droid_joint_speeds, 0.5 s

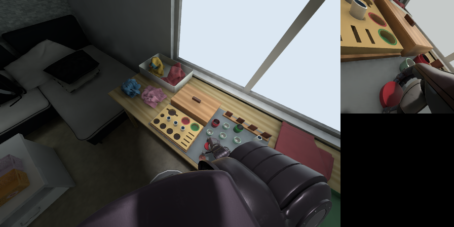R joints -37 21 9 102 -4 -36 44, 235 -342 764, 0 0 -100, 86 -50 0, 46, tips 13 8 104, 20 66 105, 5 67 105, -8 34 53, -18 33 48. Torso joints 803. Base. Head -21 57. Camera 114 -27 1511, 51 -19 -84, -35 -94 0

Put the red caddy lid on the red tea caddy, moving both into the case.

[0.06, 0.08, 0.17, 0.18, 0.04, -0.16, 0.03, 0.62, 0.001, 0.004, 0.000, 0.001, -0.005, 0.000, 0.000, -0.004, 0.000, 0.000, 0.000, -0.002, 0.001, 0.000, -0.005, 0.000, 0.000, 0.000, 0.000, 0.00, 0.00]
